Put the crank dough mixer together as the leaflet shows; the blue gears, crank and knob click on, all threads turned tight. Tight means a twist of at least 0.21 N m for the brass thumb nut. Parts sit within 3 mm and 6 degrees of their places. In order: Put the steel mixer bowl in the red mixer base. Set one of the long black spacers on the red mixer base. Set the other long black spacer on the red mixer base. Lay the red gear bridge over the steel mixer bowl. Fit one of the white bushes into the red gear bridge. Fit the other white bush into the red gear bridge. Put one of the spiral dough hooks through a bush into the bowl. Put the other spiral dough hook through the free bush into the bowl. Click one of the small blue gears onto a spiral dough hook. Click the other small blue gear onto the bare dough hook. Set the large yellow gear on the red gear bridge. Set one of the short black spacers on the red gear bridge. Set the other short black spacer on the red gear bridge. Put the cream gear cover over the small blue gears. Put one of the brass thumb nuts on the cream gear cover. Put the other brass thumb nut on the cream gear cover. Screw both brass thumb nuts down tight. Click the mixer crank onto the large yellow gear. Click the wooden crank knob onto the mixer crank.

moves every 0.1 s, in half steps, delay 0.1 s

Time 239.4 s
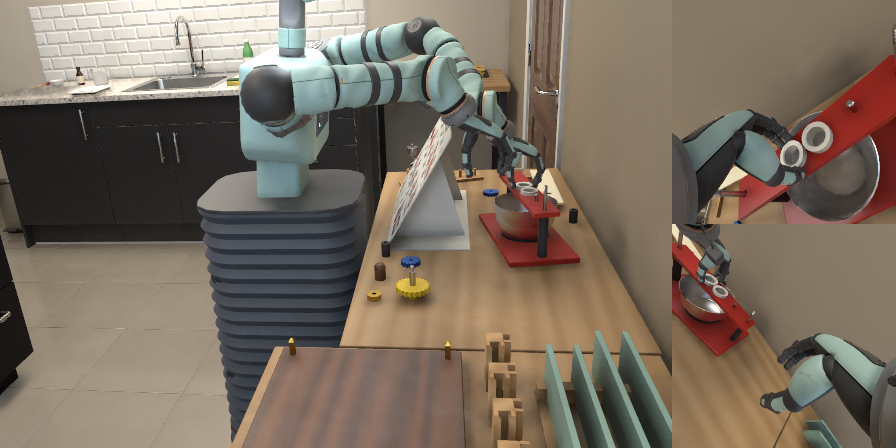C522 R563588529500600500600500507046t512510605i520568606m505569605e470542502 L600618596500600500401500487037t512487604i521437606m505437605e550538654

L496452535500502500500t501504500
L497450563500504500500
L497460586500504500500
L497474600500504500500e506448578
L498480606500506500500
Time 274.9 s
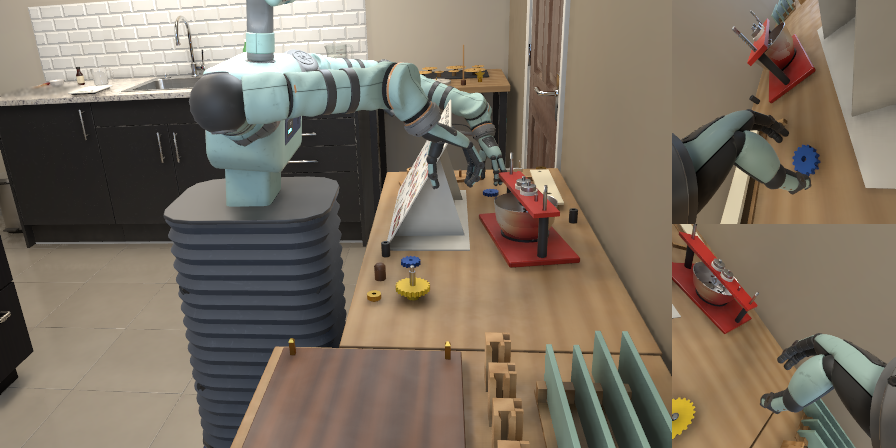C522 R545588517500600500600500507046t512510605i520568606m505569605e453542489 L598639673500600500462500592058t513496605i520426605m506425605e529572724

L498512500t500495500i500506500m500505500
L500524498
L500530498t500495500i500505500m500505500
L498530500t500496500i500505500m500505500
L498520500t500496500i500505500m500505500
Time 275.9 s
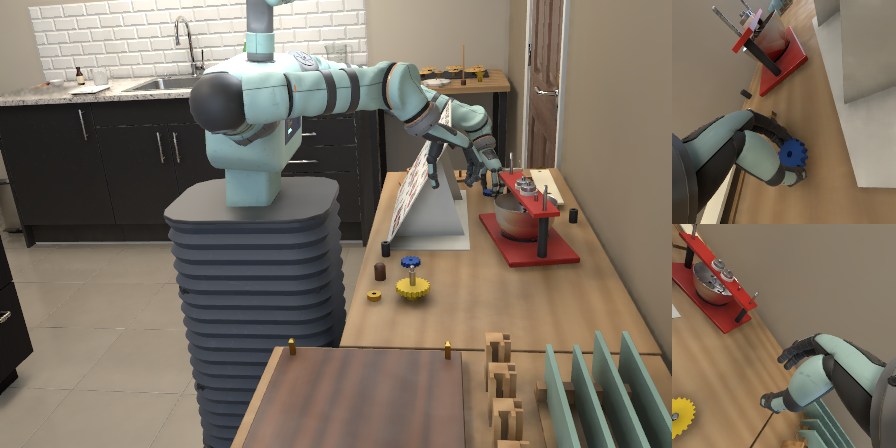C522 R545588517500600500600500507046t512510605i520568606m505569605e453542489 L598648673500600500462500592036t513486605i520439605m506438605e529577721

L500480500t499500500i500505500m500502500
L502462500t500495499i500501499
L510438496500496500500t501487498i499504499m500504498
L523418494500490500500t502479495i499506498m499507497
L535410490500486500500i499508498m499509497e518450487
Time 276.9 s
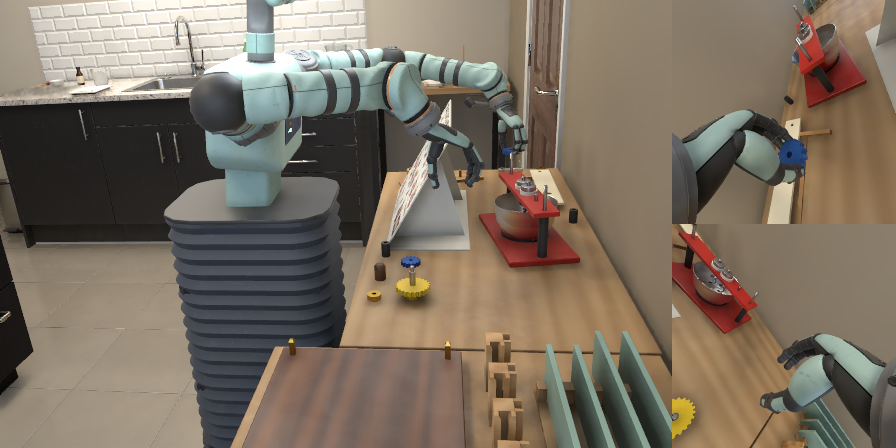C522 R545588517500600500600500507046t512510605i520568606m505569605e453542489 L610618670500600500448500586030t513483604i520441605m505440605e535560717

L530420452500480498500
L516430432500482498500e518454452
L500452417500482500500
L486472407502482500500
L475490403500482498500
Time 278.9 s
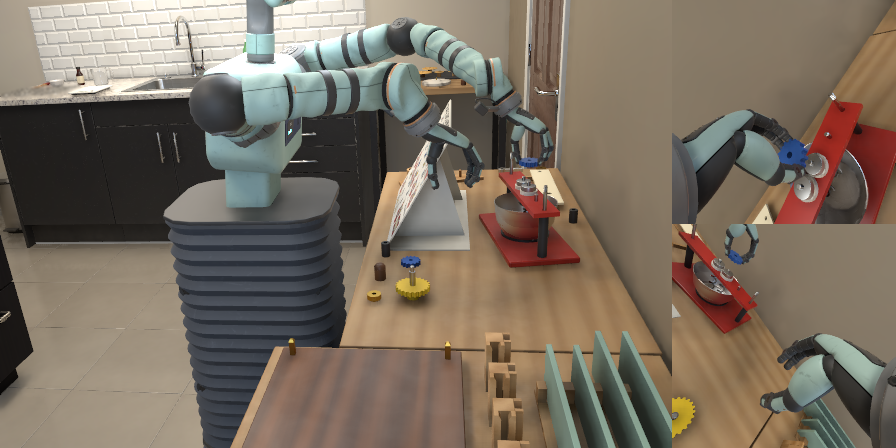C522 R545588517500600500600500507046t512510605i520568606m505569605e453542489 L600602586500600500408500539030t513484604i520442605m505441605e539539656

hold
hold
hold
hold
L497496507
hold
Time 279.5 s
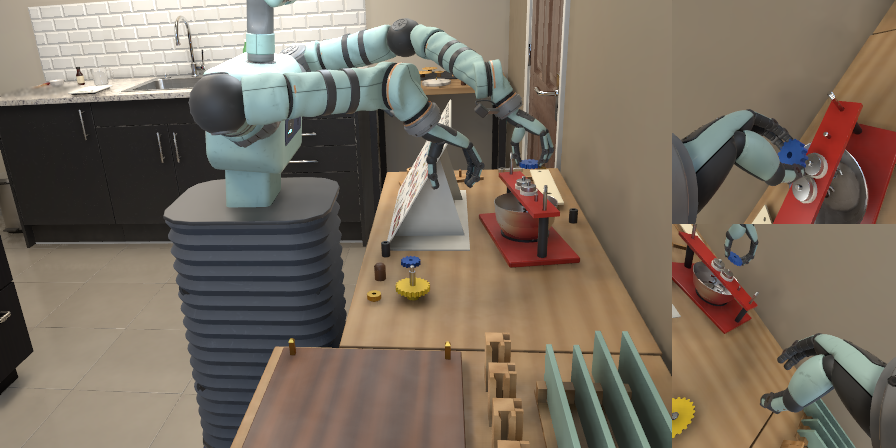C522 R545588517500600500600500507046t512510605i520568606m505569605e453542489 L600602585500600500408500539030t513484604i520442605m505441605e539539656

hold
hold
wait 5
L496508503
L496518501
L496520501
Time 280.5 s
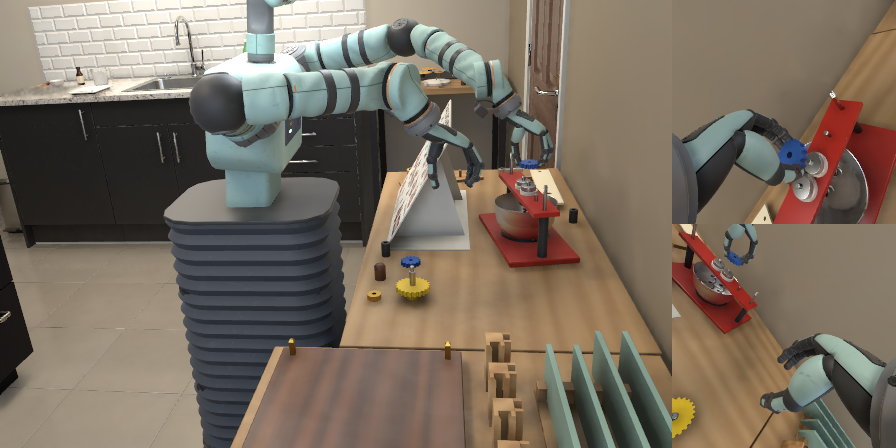C522 R545588517500600500600500507046t512510605i520568606m505569605e453542489 L599603586500600500408500539030t513484604i520442605m505441605e539539656

L496520501502500500500
L496520501
L498518500
L498516502
L496514503
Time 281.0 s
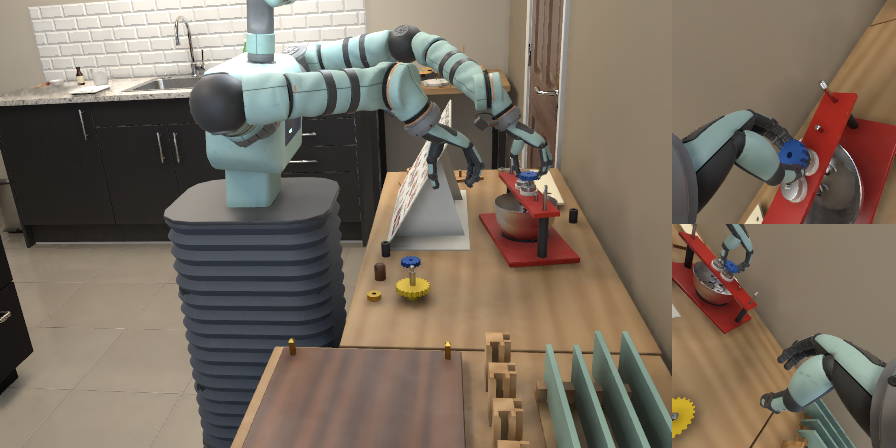C522 R545588517500600500600500507046t512510605i520568606m505569605e453542489 L599610585500600501408500539030t513484604i520442605m505441605e540543655

L496512503
L498510502
L498504502
L498500502
hold
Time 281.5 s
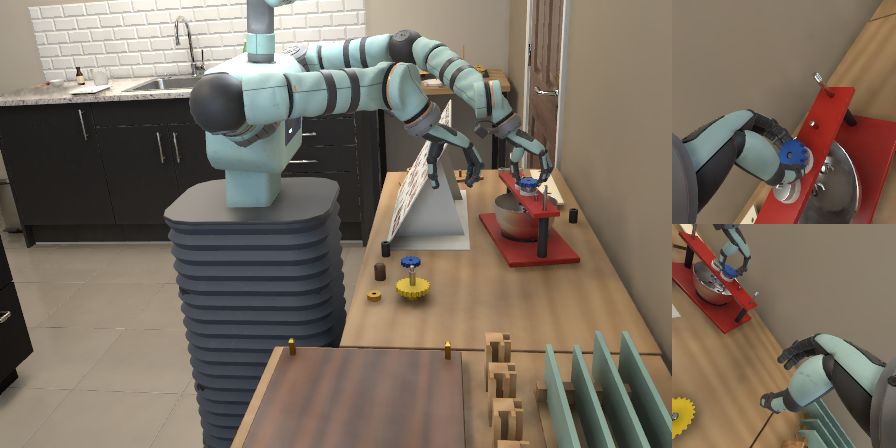C522 R545588517500600500600500507046t512510605i520568606m505569605e453542489 L599613585500600501408500539030t513484604i520442605m505441605e540545654

hold
L498498502t500485497i499507498m500507498
Lt500495499i500502499m500503499
L496496503t500501500i500499500m500499500
Lt500501500i500498500
Lt500501500i500498500m500498500
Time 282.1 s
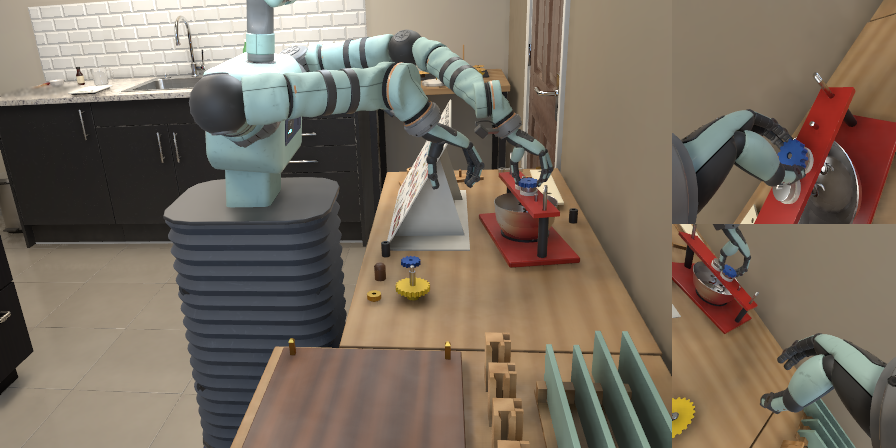C522 R545588517500600500600500507046t512510605i520568606m505569605e453542489 L599613585500600501408500539032t513485604i520441605m506440605e540545654

Lt500502500i500498500m500498500
L496486503498500500500t501505500i500493500m500493500
L493474505t500508500i500490500m500491500
L476478512498500500500t500505500e498468513
L463490519
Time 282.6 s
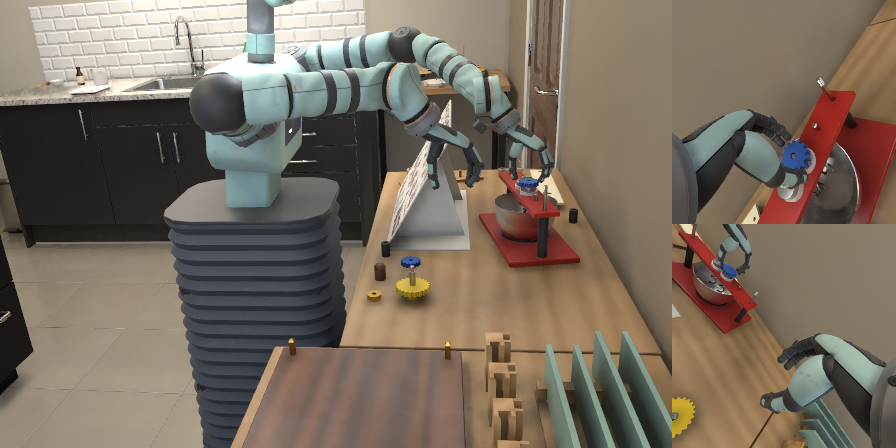C522 R545588517500600500600500507046t512510605i520568606m505569605e453542489 L598610586500600500408500539047t513491605i520433605m506432605e540543655

L467500518
L476506514
L487510508
L494514503
L496520503
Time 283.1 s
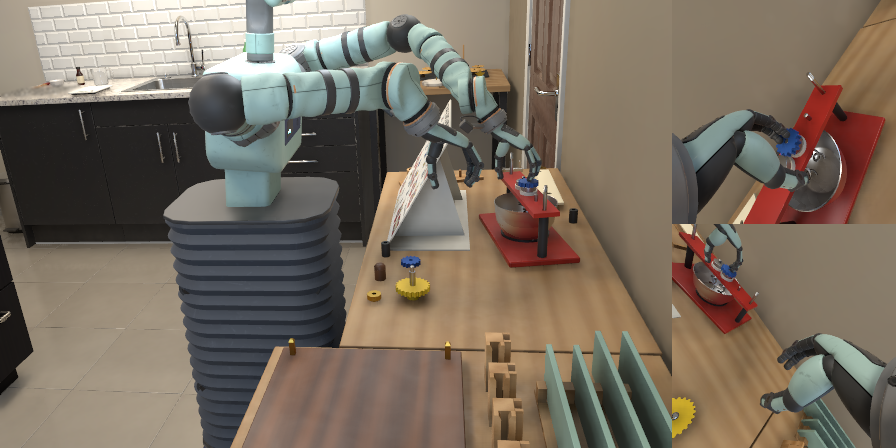C522 R545588517500600500600500507046t512510605i520568606m505569605e453542489 L592611588501600499408501539051t513492604i520430605m506428605e540537659

L496526503m500502501
L496530503i499500501
L496532503m500503501
L496534503m500503502
Lm500504502
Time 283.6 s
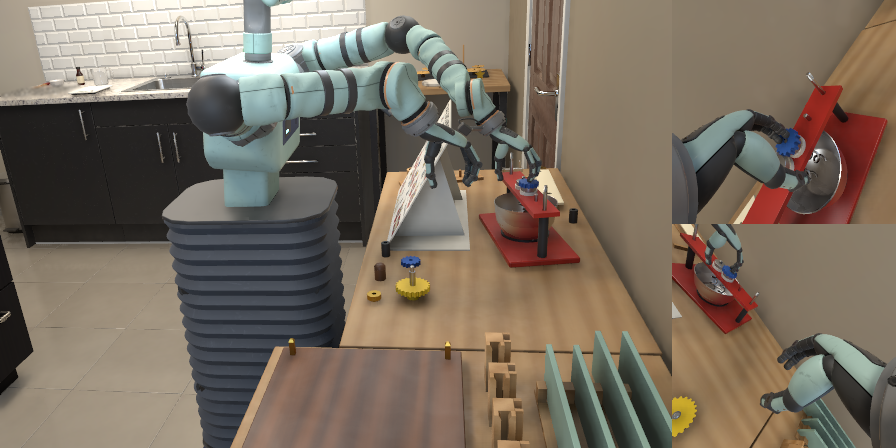C522 R544588517500600500600500507046t512510605i520568606m505569605e453542489 L592612588503600498408504539052t512493604i520429605m505427604e540538659

hold
Lm501505502
L499532504t500503500i500497501m501501502
L497526505i500495501m501500502
L497520505t500503500i500494500m501499502
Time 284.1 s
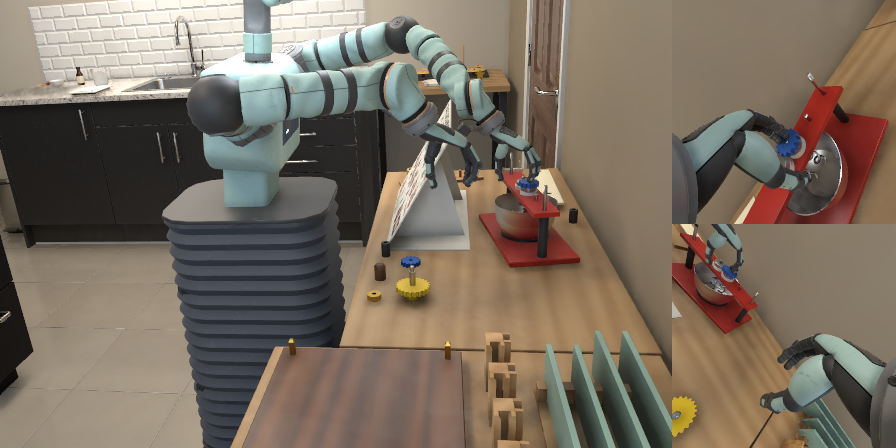C522 R544588517500600500600500507046t512510605i520568606m505569605e453542489 L593611588504600498408504539053t512493605i520429606m505428605e540538659

L499510504i500494500m501499502
L498500502i500494500
L498486502i500496500
L496470503i500501500m501498501
L494452503m500499500
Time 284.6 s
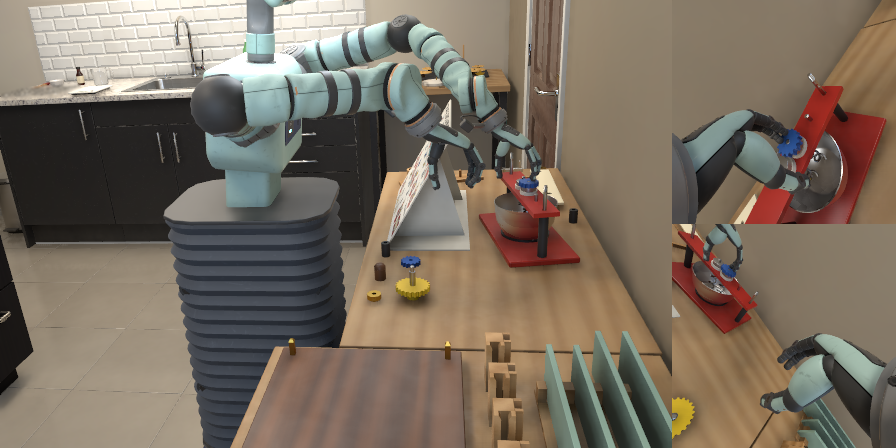C522 R546589517500600500600500507046t512510605i520568606m505569605e453542489 L593610588500600500408501539059t512496605i520423606m506426607e540537659

L492446503i500503500m500499499
L495456505
L499472504
L500486502
L500494502m499500499
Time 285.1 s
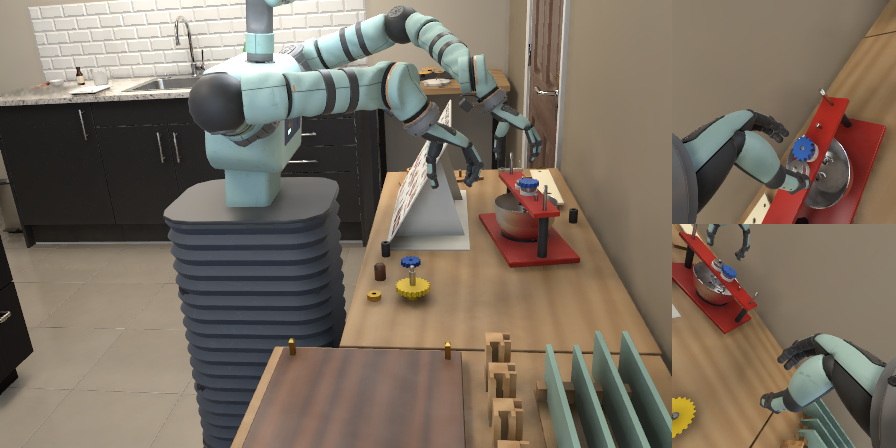C522 R545588517500600500600500507046t512510605i520568606m505569605e453542489 L592599589500600500408500539058t512496605i520425606m506425606e539532661

hold
hold
B499499500
B497492500
B493481500
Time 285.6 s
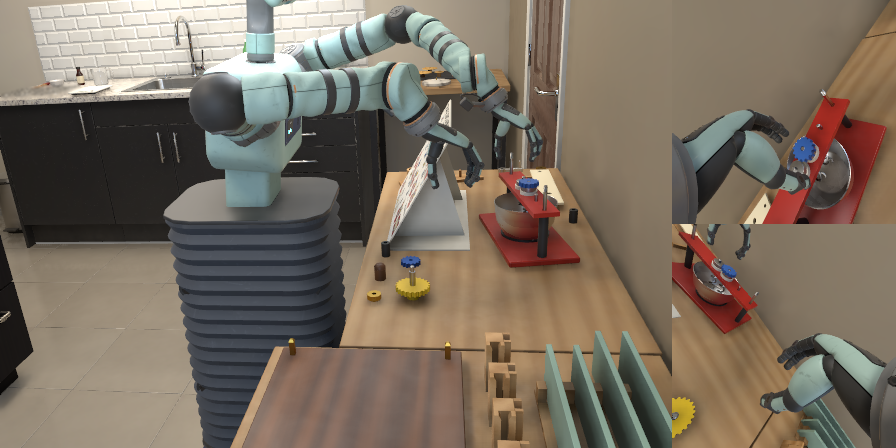C522 R545588517500600500600500507046t512510605i520568606m505569605e453542489 L592599589500600500408500539058t512496605i520426606m505425605e538531661

B488468500
B483456499
B480449499
L492496491 B479446499
B480446499
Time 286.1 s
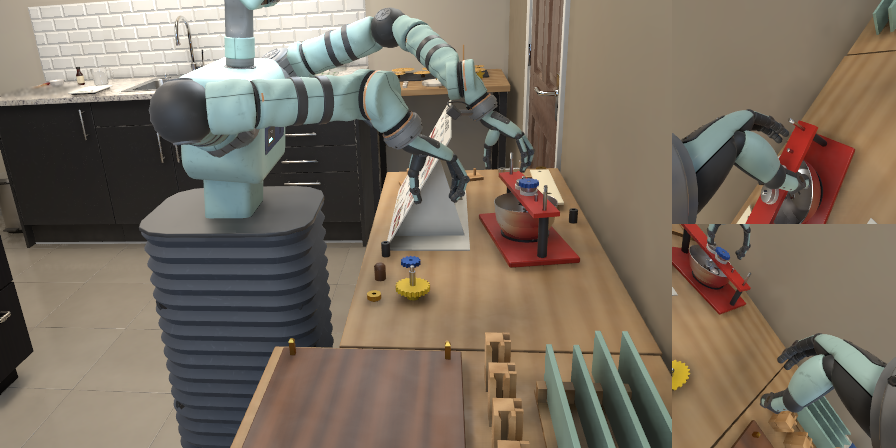C522 R534588496500600500600500507046t512510605i520568606m505569605e442541471 L580599567500600500408500539058t512496605i520426606m505425605e529531643

B482450499
B484459499
B488470500
B494483500
hold
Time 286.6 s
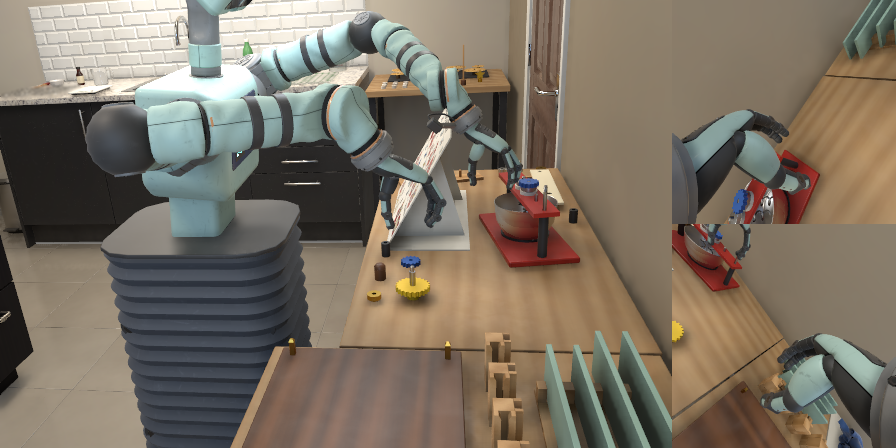C522 R522589474500600501600500506046t512510605i520568606m505569605e430542448 L569599545500600500408500539058t512496605i520426606m505425605e517532620

hold
hold
hold
hold
hold
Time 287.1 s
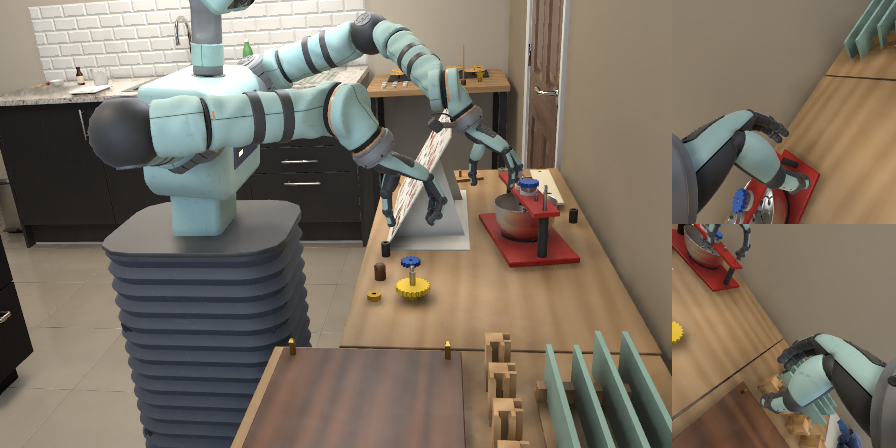C522 R522588475500600500600500506046t512510605i520568606m505569605e429542447 L570599546499600500408500539058t512496605i520426606m505425605e516532619

hold
hold
hold
hold
L485508509500498500500
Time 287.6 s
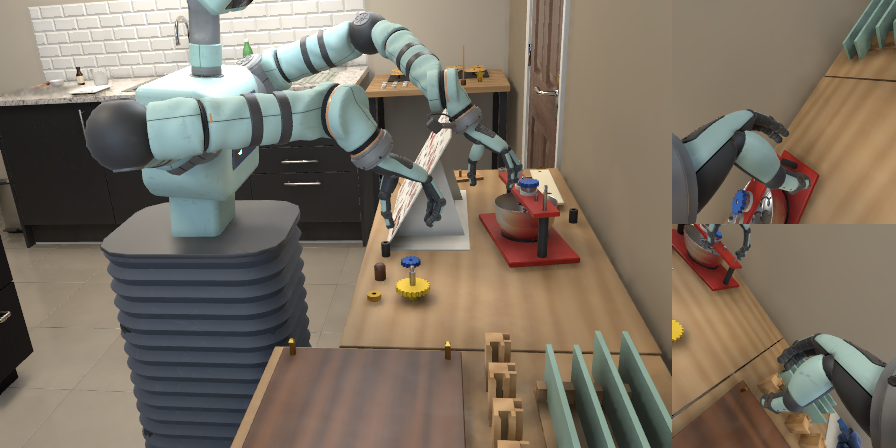C522 R522588474500600500600500506046t512510605i520568606m505569605e429542447 L569599546500600500408500539058t512496605i520426606m505425605e516532619

L468522516500494500500
L452538527500490500500
L440552537500488500500
L431562543500488500500
L429566545500486500500
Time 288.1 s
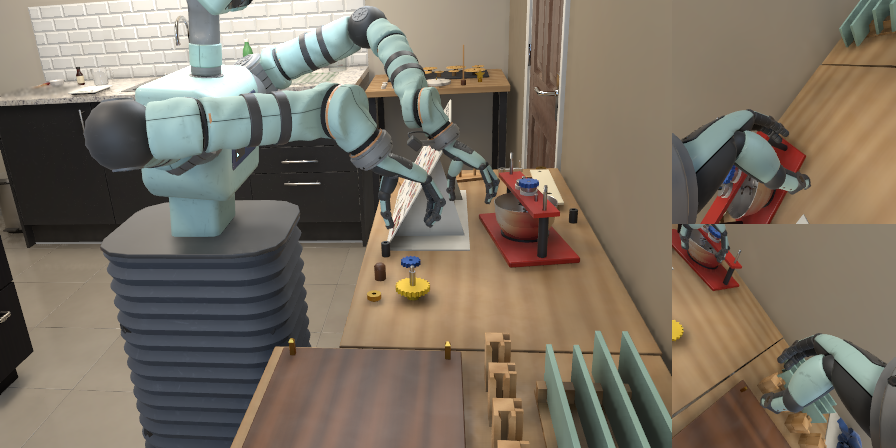C522 R522588474500600500600500506046t512510605i520568606m505569605e429542447 L558610552500600500405500532058t512496605i520426606m505425605e515528621

L429566543500484500500
L427566544500486500500
L428564541500486500500
L432560541500486502500
L443554535500488502500
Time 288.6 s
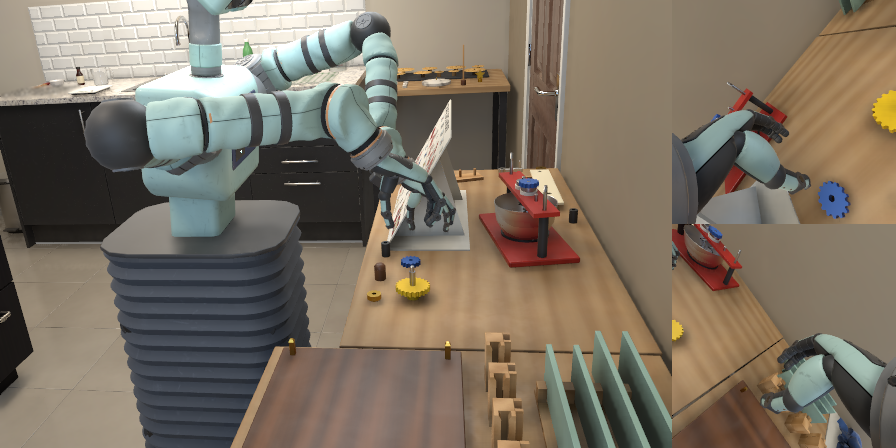C522 R522588474500600500600500506046t512510605i520568606m505569605e429542447 L539629563501600500402501519058t512496605i520426606m505425605e517532621

L458546526500492500500
L476536514500496500500e510540500
L489526506e509536504
Le505520503
L498500502
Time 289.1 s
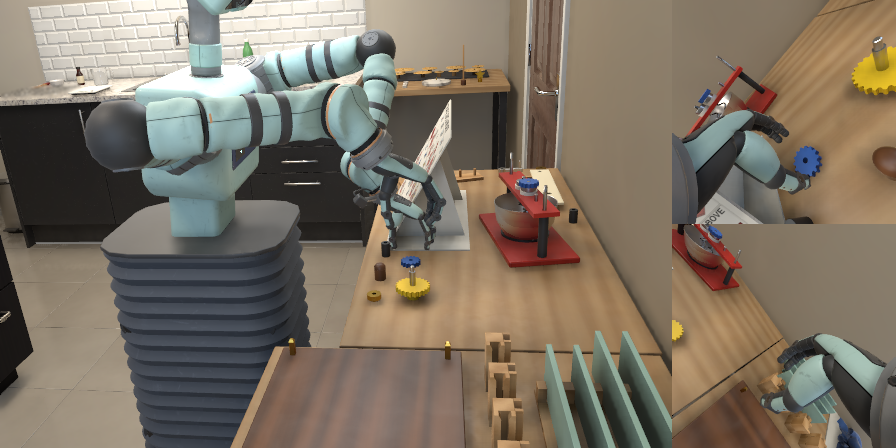C522 R522588474500600500600500506046t512510605i520568606m505569605e429542447 L531639568500600499401500514058t512496605i520426606m505425605e519541621

hold
hold
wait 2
L500498502
hold
hold
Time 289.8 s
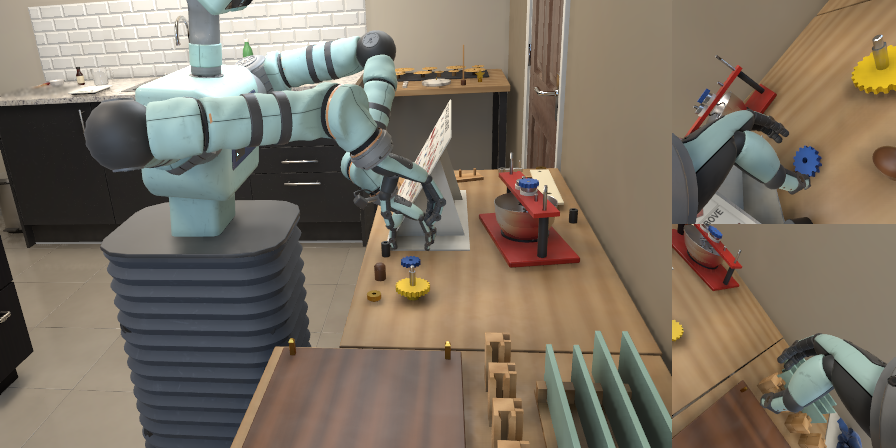C522 R522588474500600500600500506046t512510605i520568606m505569605e429542447 L531640568500600500401500514058t512496605i520426606m505425605e519542621

hold
L498510502t500495500i500503499m500505500
L498526502
L496530503i500503500m500505500e507544505
L496530501t500496500i500505500m500505500e509550515
L498520502t500496500i500506500m500505500e506538509
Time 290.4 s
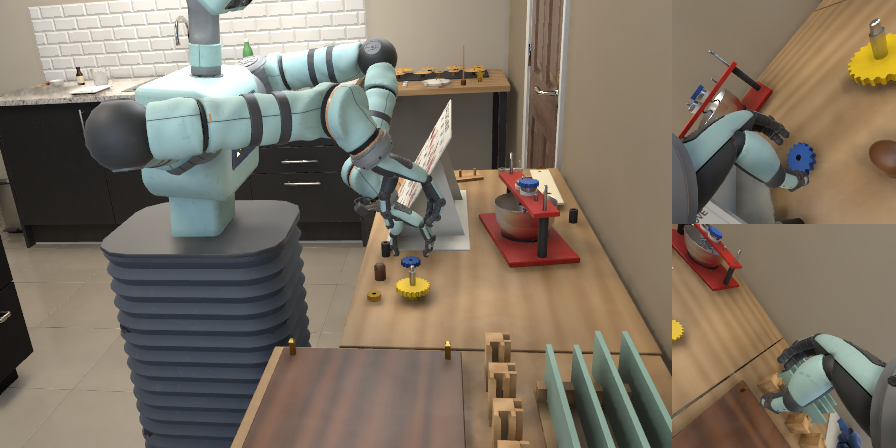C522 R522588474500600500600500506046t512510605i520568606m505569605e429542447 L531645568500600500401500514050t513492605i520429605m505430605e520547621

L498510502t500496500m500505500e503520504
Lt500496500i500505500m500505500
L498498502t500496500i500505500m500505500
Lt500496500i500505500m500505500
Lt500496500i500505500m500504500
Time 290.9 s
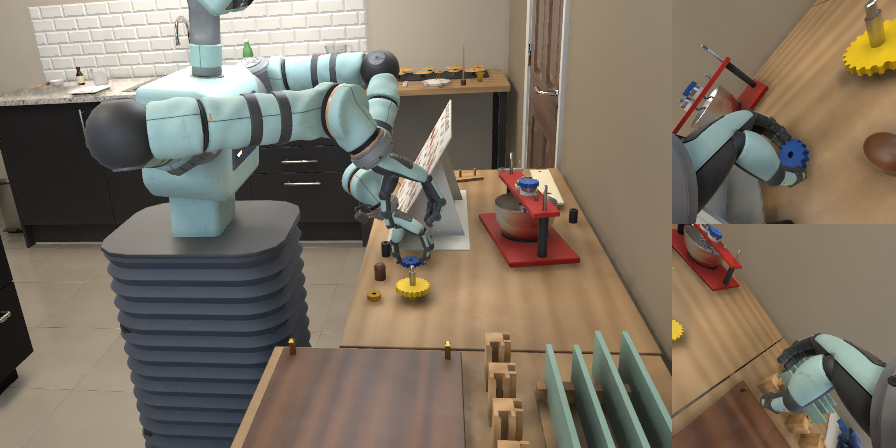C522 R522588474500600500600500506046t512510605i520568606m505569605e429542447 L531648568500600500401500514038t513486605i520436605m505437605e521552623

Lt500496500i500504500m500502500
L498494502t500501500i500502500m500499500
L498480500t501493499i500502500m500503499
L502462500t501485497i499505499m500507498
L513440496t502479495i499508498m500509497
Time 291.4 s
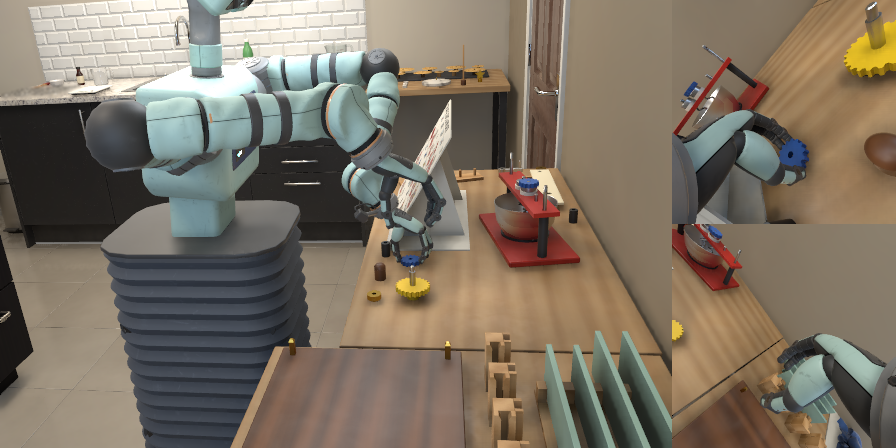C522 R522588474500600500600500506046t512510605i520568606m505569605e429542447 L531646568500600500401500514034t513486605i520440605m505439605e521551623

L528424487m500509497
L541418480t501481495i499510497m500511497
L550416475i499510498
L556416474e487452496
L557416476m500510497e487458494
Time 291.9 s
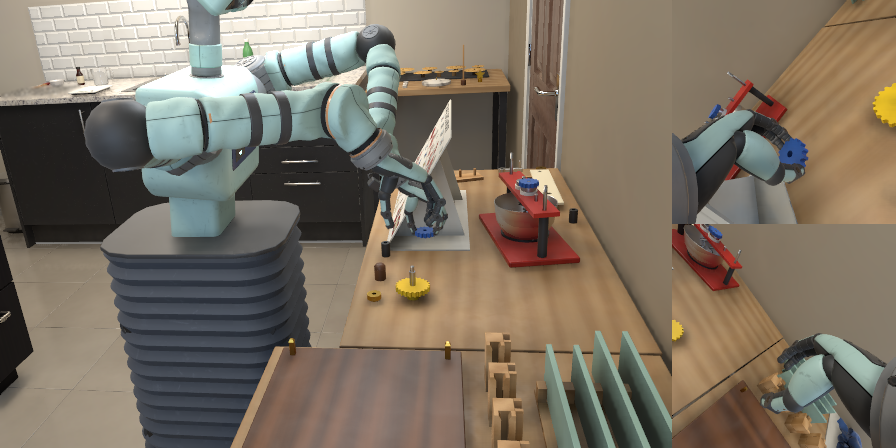C522 R522588474500600500600500506046t512510605i520568606m505569605e429542447 L540627563500600500401500514030t513483604i520440605m505440605e519538626

L557416478
L560420485
L569426500
L576436517
L578452539
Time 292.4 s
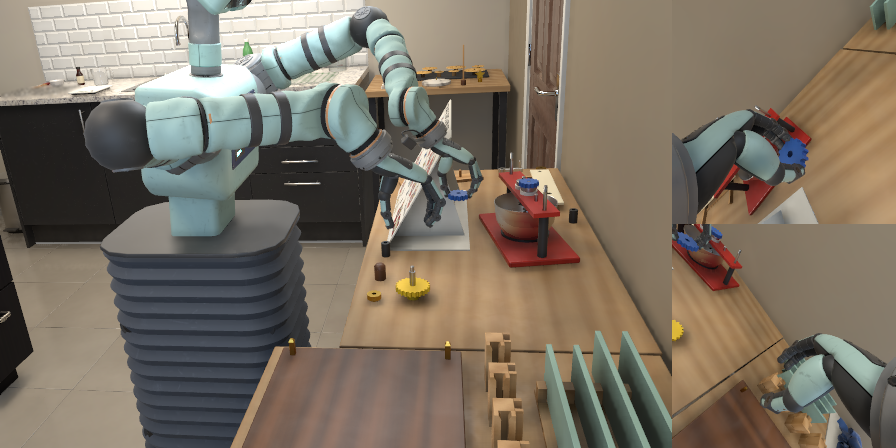C522 R522588474500600500600500506046t512510605i520568606m505569605e429542447 L558606558500600500401500514030t513483604i520440605m505440605e516529627

L577468555
L573482568
L568492575
L567498577
L565498578
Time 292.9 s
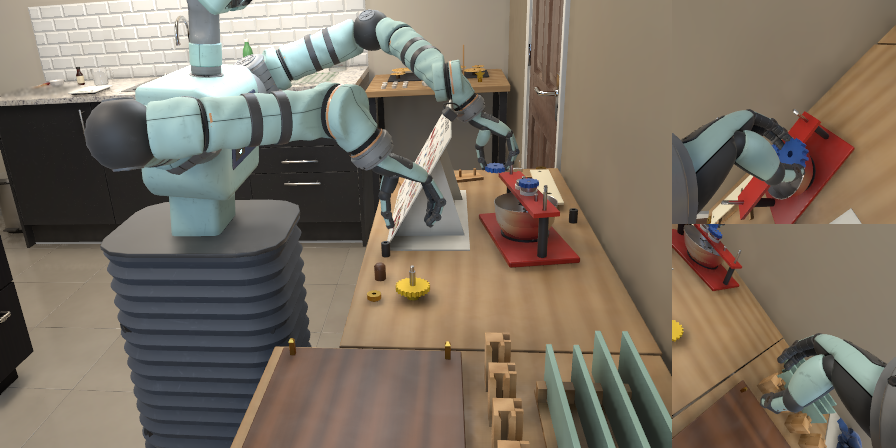C522 R522588474500600500600500506046t512510605i520568606m505569605e429542447 L579598573500600499401500514030t513483604i520440605m505440605e518532638

L563498576
L559500571
L549504560
L537508548
L521514529
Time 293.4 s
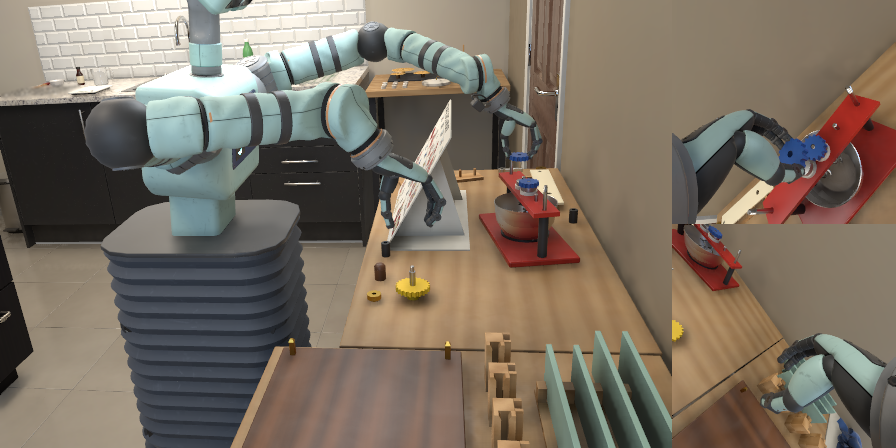C522 R522588474500600500600500506046t512510605i520568606m505569605e429541447 L596599592500600499401500514030t513483604i520440605m505440605e520540646

L506516513e503508493
L499508504e504504491
hold
hold
hold
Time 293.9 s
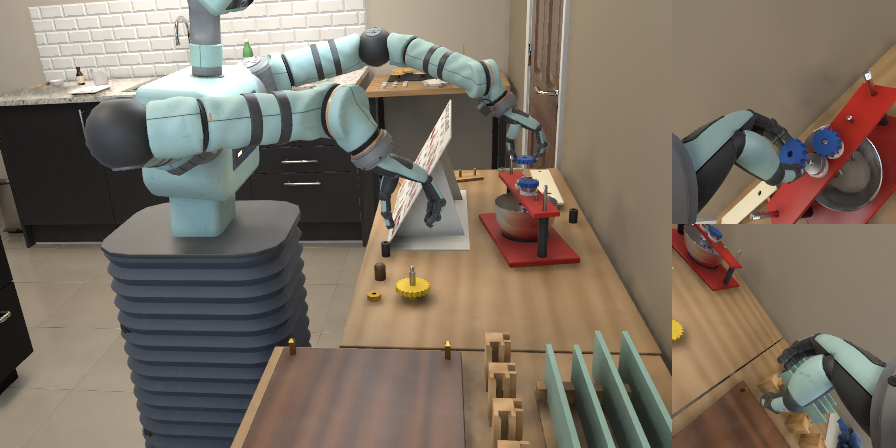C522 R522588474500600500600500506046t512510605i520568606m505569605e429542447 L599602596500600500401500514030t513483604i520440605m505440605e520542646

L496498503
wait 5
L498512500502490500500
L498526500502480500500
L496530501500482498500
L496528501500488498500
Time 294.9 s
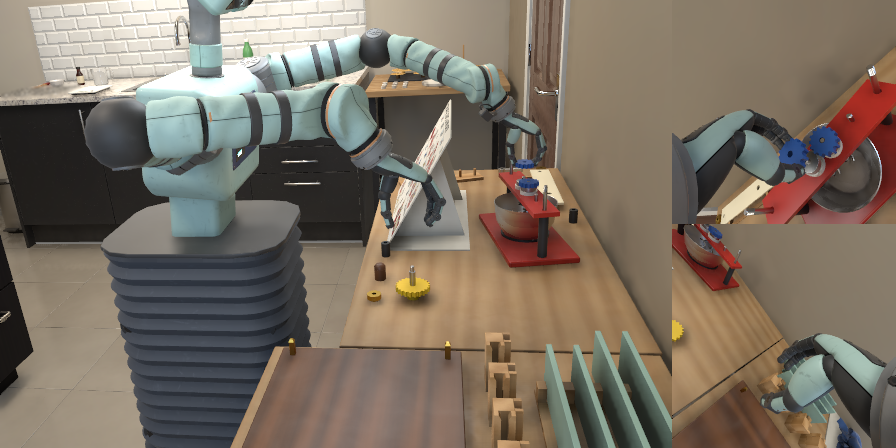C522 R522588474500600500600500506046t512510605i520568606m505569605e429542447 L599606596500600501400500507030t513483604i520440605m505440605e521543644

L496522501
L496516503500498500500
L499512504
L499510504
L499506504
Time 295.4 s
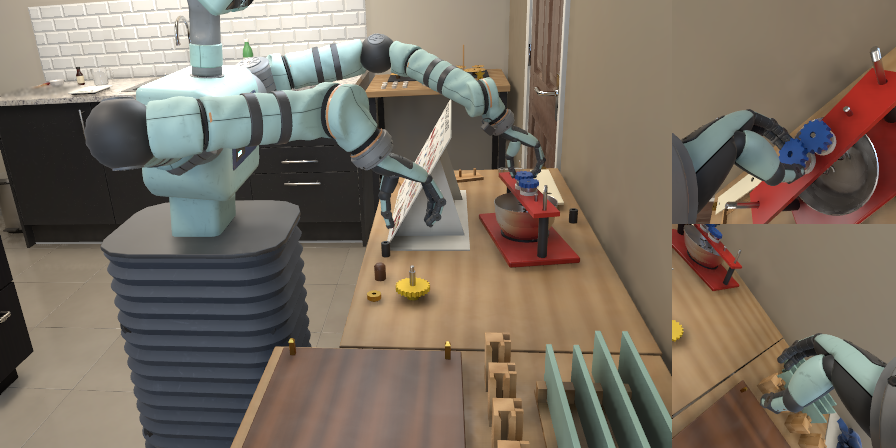C522 R522588474500600500600500506046t512510605i520568606m505569605e429542447 L599612595501600500400501501030t513483604i520440605m505440605e521546642

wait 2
L498498502t500486497i499507498m500508497
Lt500495499i500502499m500503499
Lt500501500i500499500m500499500
Lt500501500i500498500m500498500
Lt500501500i500498500m500498500
